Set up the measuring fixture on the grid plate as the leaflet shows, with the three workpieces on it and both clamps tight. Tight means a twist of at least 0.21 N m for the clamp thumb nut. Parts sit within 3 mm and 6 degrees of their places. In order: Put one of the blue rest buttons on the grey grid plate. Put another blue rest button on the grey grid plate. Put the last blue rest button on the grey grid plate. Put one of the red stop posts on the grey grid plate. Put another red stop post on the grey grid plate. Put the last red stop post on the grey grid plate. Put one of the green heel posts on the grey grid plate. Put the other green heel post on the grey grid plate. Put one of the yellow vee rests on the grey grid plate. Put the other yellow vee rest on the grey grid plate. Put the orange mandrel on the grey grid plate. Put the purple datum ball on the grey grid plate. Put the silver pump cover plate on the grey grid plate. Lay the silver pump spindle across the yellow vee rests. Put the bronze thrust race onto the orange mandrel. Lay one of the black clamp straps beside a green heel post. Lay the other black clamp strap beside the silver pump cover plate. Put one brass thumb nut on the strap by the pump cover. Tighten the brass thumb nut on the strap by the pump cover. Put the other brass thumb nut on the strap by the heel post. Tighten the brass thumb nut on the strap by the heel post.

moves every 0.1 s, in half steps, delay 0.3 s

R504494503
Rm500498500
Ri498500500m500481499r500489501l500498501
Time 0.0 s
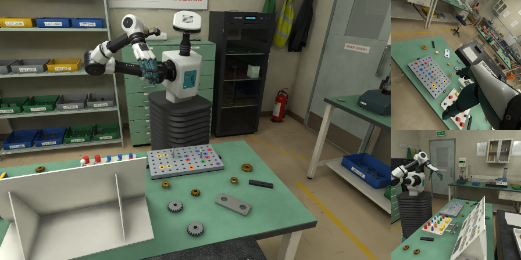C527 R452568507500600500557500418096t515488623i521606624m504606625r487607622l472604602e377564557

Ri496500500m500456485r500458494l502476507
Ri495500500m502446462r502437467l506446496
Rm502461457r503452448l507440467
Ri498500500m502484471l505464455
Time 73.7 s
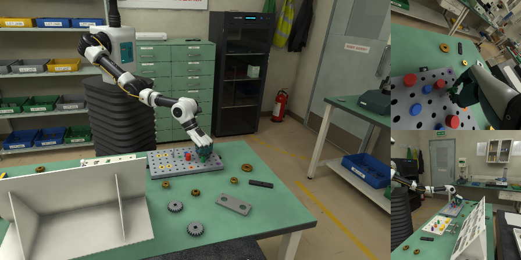C527 R510645475500600500582500443005t516532624i516559625m507545563r490542556l478542551e429592539

R500496502t501500500i500499500
R500492502t501498500i500502500
R500488502t500496500i499504500
R497472504t499490499i499511499m500500502r500499502l500499501
R495456503500502500500i499511500m500500504r500497503l501498505
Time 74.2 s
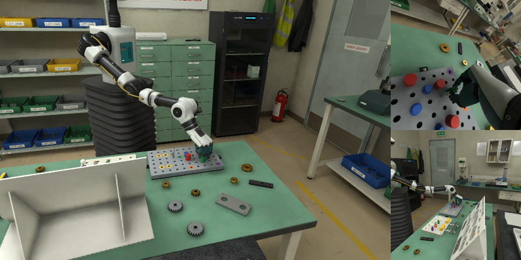C527 R510645475500600500582500443007t516531625i516560626m507545563r490542556l478542551e429592539

R480440501500508500500t499495500i500507500m500500505r500499506l501499504
R460436496500514500500m499500506r500499504l501498504
R429446491500518500500m499500506l500499504
R405460488500520500500m500499505r500500502l500500504
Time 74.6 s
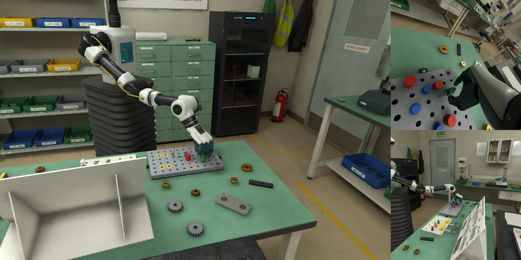C527 R509638475500600500581500441022t515521624i515572625m507545567r490540560l478540554e428594540

R387476485500520502500r500500502
R387486485500520502500r500500502
R387494485502520502500m500500501r500500502l501500501
R387500485502520500500r500500502
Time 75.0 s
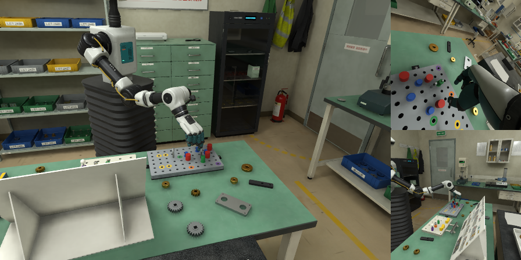C527 R494630473501600500573499432022t515521624i515572625m506544573r490540563l478539559e418605541

R385504485500520500500
R387506485500520502500
R385508485500520502500
R389508485502518502500
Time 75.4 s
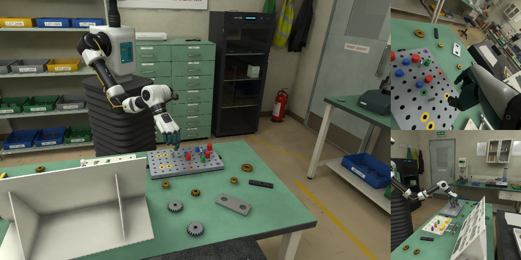C527 R471630470501600500563500423022t515521624i515572625m506544574r490540565l479539560e403615540

R389512487502518500500
R389512485500520500500
R387516485500520500500
R389516485500520502500
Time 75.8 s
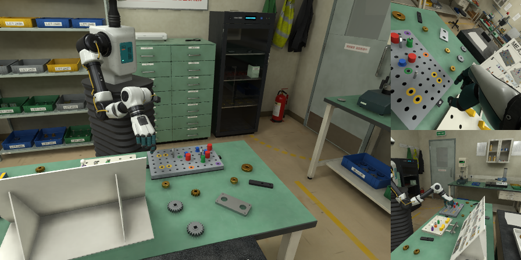C527 R448632466500600500552500415022t515521624i515572625m506544574r490540566l479539560e381621536

R399518489500520502500
R408516490500520500500
R429516491500518500500
R450514495500518500500
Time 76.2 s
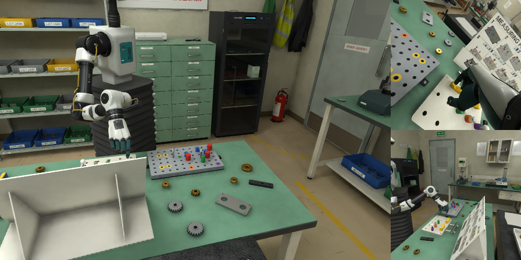C527 R425636463500600500539500408022t515521624i515572625m506544574r490540566l479539560e353618530

R474510498
hold
hold
hold
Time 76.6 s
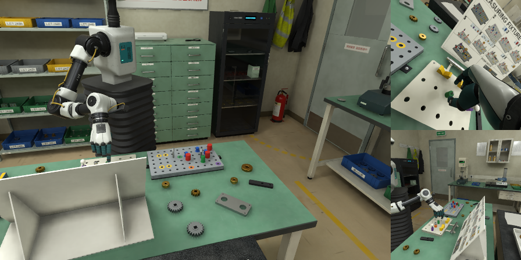C527 R412639461500600500527500404022t515521624i515572625m506544574r490540566l479539560e338611527

hold
hold
hold
hold
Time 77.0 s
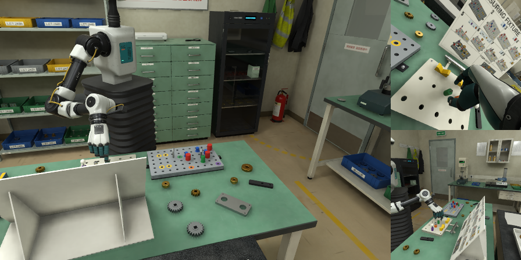C527 R411640461500600500527500404022t515521624i515572625m506544574r490540566l479539560e338611527

hold
R504518503t500505500i500495500
R504536503
R502536502t500505500i500495500
R500520500t500504500i500495500
Rt500504500i500495500
R502500502500502500500t500504500i500495500
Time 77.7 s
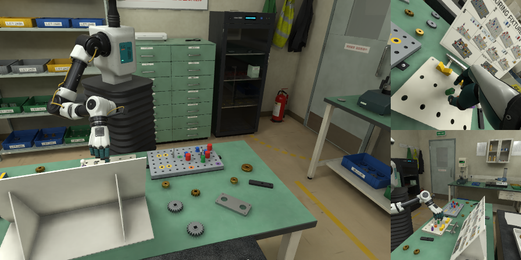C527 R412645461500600500527500404015t515526624i515568625m506544574r490540566l479539560e340614531

Rt500504500i500495500
Rt500504500i501495500
Rt499500500i500499500
Rt500506498i501493498m500500499r500500499l500500499
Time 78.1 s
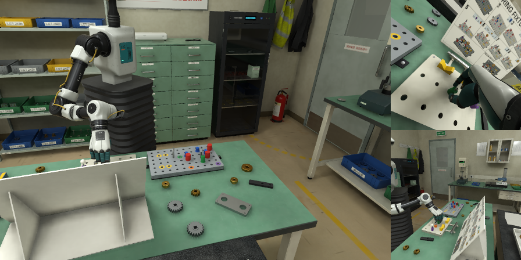C527 R412646461500600500526500403007t515531624i515562626m506544574r490540566l479539560e341615531

Rt501513496i502487495m500500497r500500497l500500497
R500488502t502517494i503483493
R500472502m500500497r500500497l501500497
R513456506500496500500t502517494i502484494m500500497r500500497
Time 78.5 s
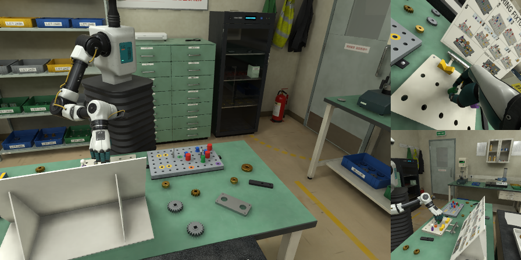C527 R412646461500600500526500403005t515532624i516560625m507544573r490540564l479539559e341615531

R539448512500492500500t502517495m500500497r500500497l501501498
R565448522500490500500t502512497i502489497m500500497r500500497l500500498
R587446529500490500500t501507498i501493498m500500497l500500498
R598448533500490502500m500500497r500501498l500500498
